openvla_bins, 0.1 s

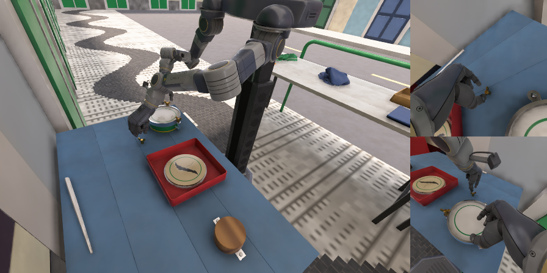R -195 -185 936, 28 90 35, -67 44 -60, 24, tips 15 19 124, 15 74 125, 6 43 74, -10 40 66, -21 39 60. L -280 -16 802, -7 77 64, 79 -35 51, 12, tips 15 -28 124, 16 -66 126, 6 -44 74, -10 -40 66, -22 -39 59. Base. Camera 577, 7 -77 -64

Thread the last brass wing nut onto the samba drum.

128 128 128 128 128 128 64 128 128 128 128 128 128 128 128 128 128 128 128 128 128 128 128 132 131 128 127 127 33 128 128 128 128 128 128 128 128 128 128 128 128 128 128 128 128 128 128
